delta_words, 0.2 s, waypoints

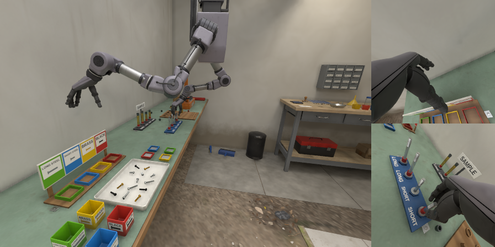R -68 395 1468, -2 100 -2, -88 -2 -47, 23, tips 15 26 125, 22 65 126, 5 64 126, -11 40 65, -27 38 59. L -459 181 813, 0 100 0, 100 0 -3, 96, tips 15 12 123, 26 -105 124, 5 -106 125, -16 -106 122, -40 -102 103. Base. Camera 464, 1 31 95, 100 -2 0

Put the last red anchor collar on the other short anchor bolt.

R up 32 tipaway 0 open 14t500494500i501507500m500507500r500500501l500500501 L right 0
